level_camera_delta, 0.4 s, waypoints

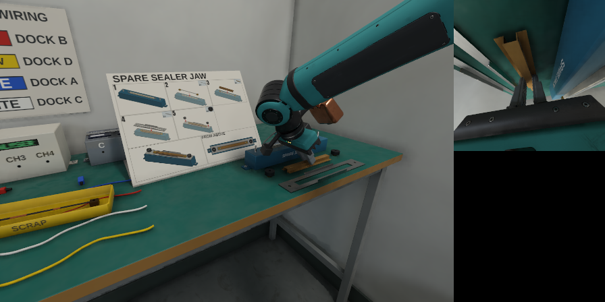R 237 255 571, 55 78 31, -50 0 87, 13. Camera 278, 0 37 93, 100 1 0

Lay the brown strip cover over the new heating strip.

R475440543500500500487
